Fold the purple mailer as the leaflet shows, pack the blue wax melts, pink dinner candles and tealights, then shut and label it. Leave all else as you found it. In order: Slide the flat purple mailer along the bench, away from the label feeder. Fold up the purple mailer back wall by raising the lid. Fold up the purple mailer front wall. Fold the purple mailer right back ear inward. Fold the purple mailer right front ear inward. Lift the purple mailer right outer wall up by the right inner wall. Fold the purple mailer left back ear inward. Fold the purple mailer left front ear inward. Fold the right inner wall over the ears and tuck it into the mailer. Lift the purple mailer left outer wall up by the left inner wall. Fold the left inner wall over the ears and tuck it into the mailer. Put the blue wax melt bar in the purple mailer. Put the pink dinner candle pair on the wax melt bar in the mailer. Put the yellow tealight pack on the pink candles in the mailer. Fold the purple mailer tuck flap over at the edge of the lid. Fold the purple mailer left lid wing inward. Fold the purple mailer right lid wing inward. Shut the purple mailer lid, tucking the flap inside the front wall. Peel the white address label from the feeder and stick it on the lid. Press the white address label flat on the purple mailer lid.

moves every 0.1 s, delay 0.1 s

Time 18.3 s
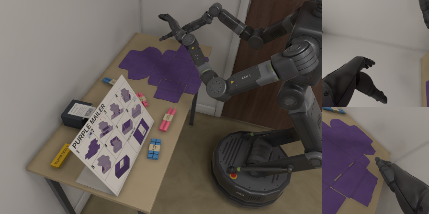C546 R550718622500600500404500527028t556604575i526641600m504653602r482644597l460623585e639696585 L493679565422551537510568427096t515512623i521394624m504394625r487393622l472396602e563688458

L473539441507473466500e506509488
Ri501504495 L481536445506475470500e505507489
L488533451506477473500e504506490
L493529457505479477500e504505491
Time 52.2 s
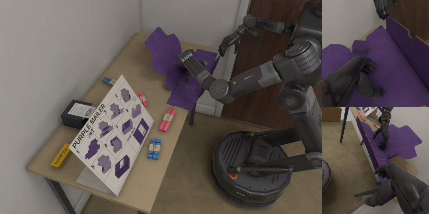C546 R604732593499600500407499463077t515500624i521593625m503591625r487594622l473594607e700694601 L537739551499600500478500402070t515495624i521408625m504413625r488409621l472407608e564688459

R466494491497504504500m502505500
R464491492497507504500i499504500m502508501
R464489486498509503500i499505500m503509501
R467489479498509503500i499507499m505507500e473517484
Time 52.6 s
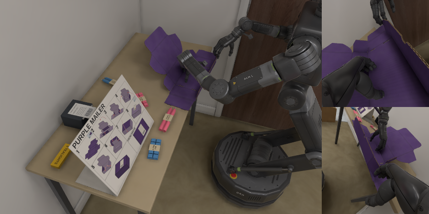C546 R592730591493600499405493470076t515500624i522589626m500593625r487594622l473594607e691699598 L537739551499600501478501402073t512499624i521411626m504412625r488409621l472407608e564689459

R474493471499508501500i499507499m506501500
R480497468500509501500i499506499m505498500
R488501465500509500500m501497500
R496505465500509500500m499497500
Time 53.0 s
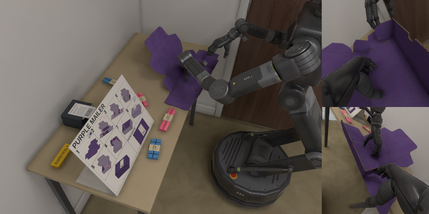C546 R583727580491600499402491481081t515500624i520595625m506597625r487594622l473594607e683705590 L537739550499600501478501402073t512498624i521410626m504411625r488409621l472407608e564689459

R505508465500509498500i501501500m498497500
R511510468500510496500i501500500
R509507479500508496500i501499500
R503504492500504498500i501498500
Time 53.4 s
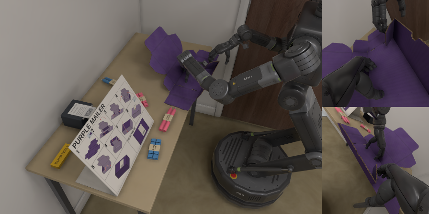C546 R586730567494600500400494494080t515500624i520596625m504594625r487594622l473594607e685710581 L537739550499600501478501402073t512498624i521410626m504411625r488409621l472407608e564689459

R487499514500497501500
R475497532500493502500i502498500
R473494548500490503500
R482494553499490502500
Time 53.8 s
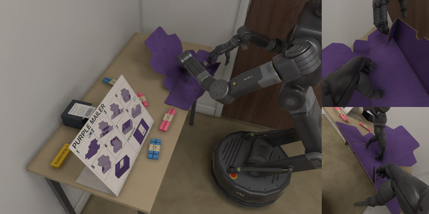C546 R581729573493600500401493490079t515500624i521594625m504593625r487594622l473594607e680707587 L537739550499600501478501402073t512498624i521410626m504411625r488409621l472407608e564689459

R498497553498488504500i499500500e509481530
R512501550497485507500e524481526
R526508544496481513500e541482519
R533511538494479518500e546483512
